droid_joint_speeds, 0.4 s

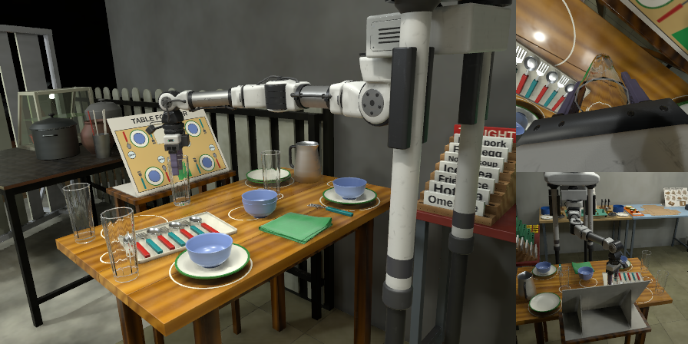R joints 10 90 -92 45 -88 88 -10, 914 157 883, 0 0 -100, 72 -70 0, 67. Torso joints 635. Base. Camera -231 838 1216, 71 -65 -27, -68 -73 -5

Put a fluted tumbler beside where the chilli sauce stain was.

[0.85, 0.18, 0.11, 1.29, 0.11, 0.09, 0.80, 0.48, 0.000, 0.000, 0.000, 0.000]
